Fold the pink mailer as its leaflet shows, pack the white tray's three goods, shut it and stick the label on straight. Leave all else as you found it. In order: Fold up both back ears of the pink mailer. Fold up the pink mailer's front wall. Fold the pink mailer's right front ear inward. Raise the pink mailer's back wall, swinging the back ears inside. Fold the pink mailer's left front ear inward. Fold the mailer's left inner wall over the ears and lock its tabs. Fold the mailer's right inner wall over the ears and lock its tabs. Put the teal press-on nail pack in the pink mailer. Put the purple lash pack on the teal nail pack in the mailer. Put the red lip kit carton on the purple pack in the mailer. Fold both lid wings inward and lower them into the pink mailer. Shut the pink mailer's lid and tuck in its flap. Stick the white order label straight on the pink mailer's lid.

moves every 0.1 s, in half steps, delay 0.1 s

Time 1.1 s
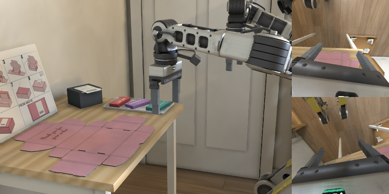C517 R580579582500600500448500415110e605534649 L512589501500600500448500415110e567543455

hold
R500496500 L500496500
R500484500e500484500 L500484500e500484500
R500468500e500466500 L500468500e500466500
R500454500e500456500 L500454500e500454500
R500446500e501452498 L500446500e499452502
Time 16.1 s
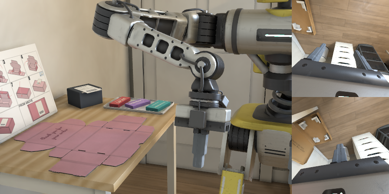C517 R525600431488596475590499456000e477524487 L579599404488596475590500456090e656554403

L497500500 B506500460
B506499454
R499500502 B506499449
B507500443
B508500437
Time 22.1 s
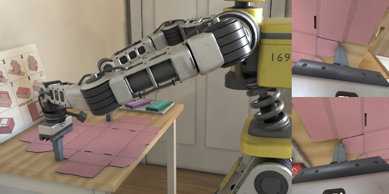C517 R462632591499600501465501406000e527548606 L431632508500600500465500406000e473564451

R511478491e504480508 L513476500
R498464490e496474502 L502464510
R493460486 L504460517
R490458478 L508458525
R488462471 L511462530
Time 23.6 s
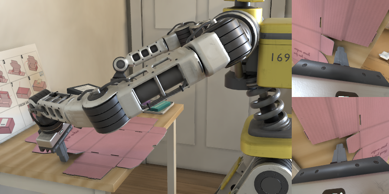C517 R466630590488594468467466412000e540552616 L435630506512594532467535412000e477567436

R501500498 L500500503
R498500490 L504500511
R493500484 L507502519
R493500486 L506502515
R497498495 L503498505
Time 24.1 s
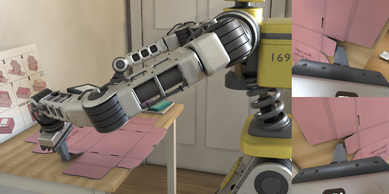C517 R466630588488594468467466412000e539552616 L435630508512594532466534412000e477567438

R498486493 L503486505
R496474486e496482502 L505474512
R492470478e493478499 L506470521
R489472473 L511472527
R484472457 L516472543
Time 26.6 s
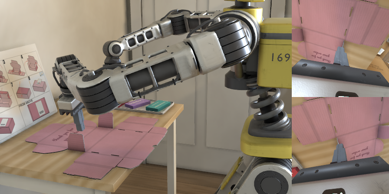C517 R464612571492598481465480408000e531539612 L446612522507598520465521409000e472560445

R501500498 L502500501499500502540
R525502479503500503500e505486507 L524502512491498508540
R560504454510502506500 L554506529477498518540e496494539
R583506439515502510500 L563522534475500521540
R587504434515502510500 L554540529482500516540
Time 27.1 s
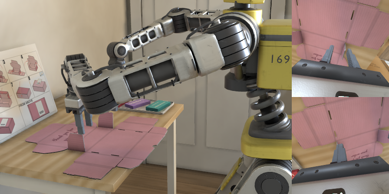C517 R470613566491598484465482408000e533536613 L451613525501599512465512407042e472560449

R587508434516502509500 L538566517488498508540
R585506433516502509500 L524574509
R588506433514502509500 L512570505
R588506433514502509500 L503560503
R587512434515502510500 L500540500
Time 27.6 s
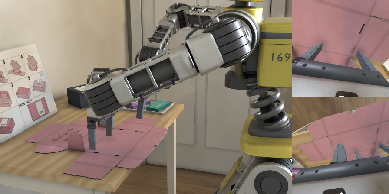C517 R491614551482598498465492407000e530533611 L460627529493600502465499406110e475566457

R581522435517502511500
R558548444514502514500e442556417
R534576453510502519500e453572413
R514564470507502516500
R505528488
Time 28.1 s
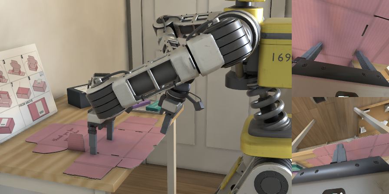C517 R512624533468594512465500407000e516545592 L460631530493600503465500406109e475567458

R498506499
hold
hold
hold
hold
R496500502
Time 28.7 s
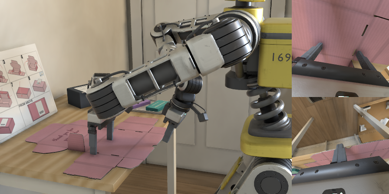C517 R512628531465593514464500407000e515549588 L460631530494600503465500406109e475567458

hold
hold
hold
R481538507500500503500
R467568514502500507500
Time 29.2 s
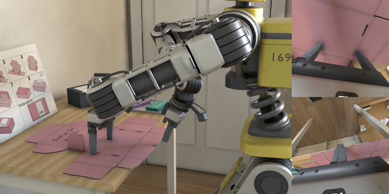C517 R512628531464592513464500407000e515549589 L460631530493600503465500406109e475567458

R470544514501500511500
R478496508496498515500
R481456507486500517500e510470532
R472434508476502516500e520452554
R457430511466500513500e541446576
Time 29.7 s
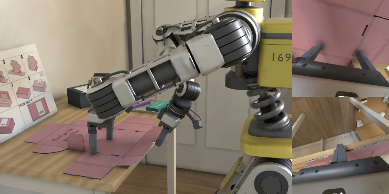C517 R506631534454589508465490407000e518551592 L460631530493600503465500406109e475567458

R444436513460498511500e558444590
R439450517458498509500
R441466518458498509500
R441480518461498512500
R442492522467500511500
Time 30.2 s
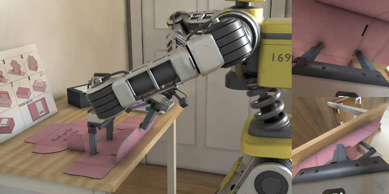C517 R493618537447582476468455417000e532541612 L460631530493600503466500406109e475568458

R448508522478498505500 L501520496498504499500
R453516518487496500500e502492501
R470512511e493488496
R489502509501500498500e498494499
R519494524512500495500e506478505
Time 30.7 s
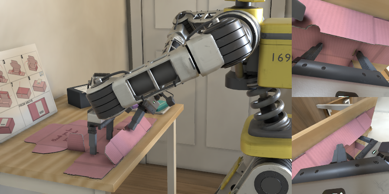C517 R484620541447576463471443423000e538541617 L460631530493600503466500406109e475568458

R546490544520500488500e521462515 Le501502496
R564494554524498484500e533468523
R566498555525498482500e540482523 Le501500498
R565508557527496481500e540496521
R562518557525496479500e540506521
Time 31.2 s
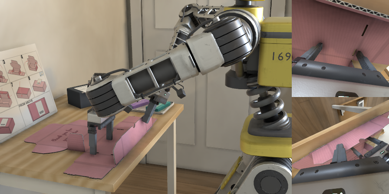C517 R497619552457587478467461414000e545535622 L460631530493600503466500406109e475566458

R558528559524496478500e537518515
R547536555522498477500e528522513
R527526536514498486500e515518504
Re504506501
R500502500501500498500
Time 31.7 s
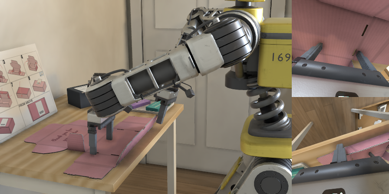C517 R509625565471595493465482408000e553538626 L460631530493600503466500406109e475567458

hold
hold
R476508516495498496500e510508503
R453514531492494491500e506504502
R439504529486494483500e488492495
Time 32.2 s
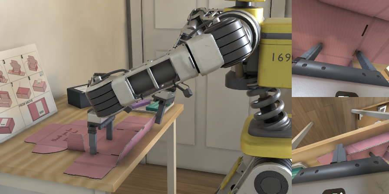C517 R506626567473596491466482408000e553539626 L460631530493600503466500406109e475567458

R432482506478494479500e466478487
R433474477477494481500
R442478454479494485500
R462492437481496495500
R483504431483498501500
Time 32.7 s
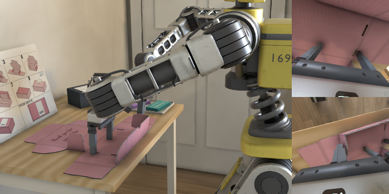C517 R490622563490596473467471410000e545537622 L460631530493600503466500406109e475567458

R504514436486500504500
R518520447489500504500
R514514470
R501506496502502501500
R475500523517504504500e482478490
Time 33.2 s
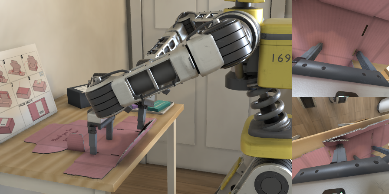C517 R492625550487592464469462413000e540542619 L460631530493600503466500406109e475567458

R451498545534506510500
R445496553544506516500
R455498551546506520500
R461500546546506523500
R468500541543506523500
